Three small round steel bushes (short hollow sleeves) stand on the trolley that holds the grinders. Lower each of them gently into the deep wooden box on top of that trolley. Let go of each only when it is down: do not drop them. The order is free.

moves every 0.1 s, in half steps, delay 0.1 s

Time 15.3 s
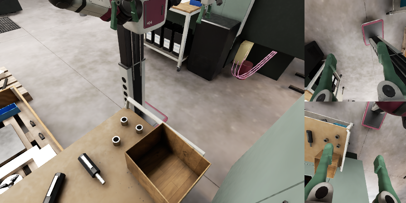C547 R475568420500600500567500574100e423540412 L584598523500600500433500426100e576523578

hold
R504500494500502498500
R517502474498512492500
R540504441495526482500
R559508402493542470500e519538465
R568514370493558466500e531568453
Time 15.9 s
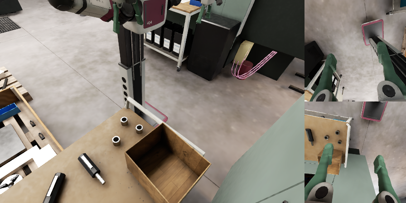C547 R481569411509600497577495564100e423542410 L584598523500600500433500426100e576523578

R568526350495568464500e533568453
R557538344499572470500e533568463
R538546359501568476500e531560471
R521546389500556484500
R508536428500540492500
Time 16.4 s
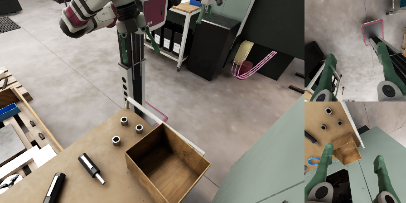C547 R495579373530594484595471509100e432560399 L584598522500600500433500426100e576523578

R503518466498522496500
R502504490
hold
R500500500
hold
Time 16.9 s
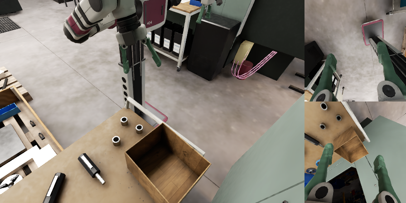C547 R495582366530593480595469496100e435565397 L584598523500600500433500426100e576523578

R494510492502502502462
R483528479506508504500
R469544463508516506500
R453552449512522508500
R452556445514526510500
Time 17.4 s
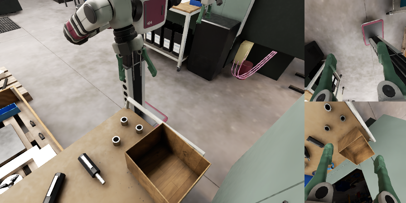C547 R490589360525595482595473487098e434567397 L584598523500600500433500426100e576523578

R458558445512530512500
R472560445510532514500
R490562448508532514500
R507564454506532512500
R525564461506532512500
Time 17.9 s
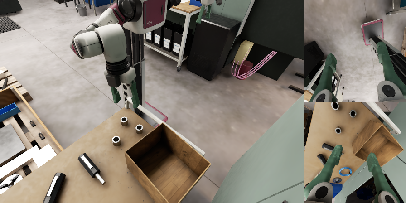C547 R482606345510599489589486458062e441575394 L584598523500600500433500426100e576523578

R543564469506532512500
R557564478504532512500
R562562484502530512500
R564558490502526510500
R554552496500520506500
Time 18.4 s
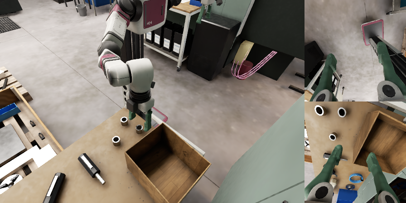C547 R495624339496600494574498433062e462582391 L584598523500600500433500426100e576523578

R538544499498512504500
R520530501498506502500
R508512500
hold
hold
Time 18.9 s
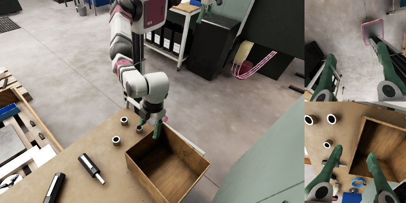C547 R502633339493600494569500427062e473584392 L584598523500600500433500426100e576523578

R500500500
R500512500500500500478
R500536500
R500552500500500500468
R500552500
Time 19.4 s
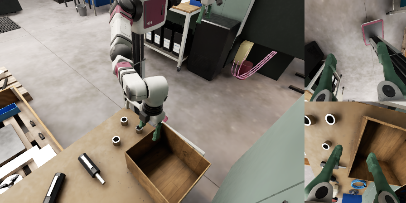C547 R502638339493600494569500427062e473586392 L584598523500600500433500426100e576523578

R500542500
R500528500
R500516500
hold
hold
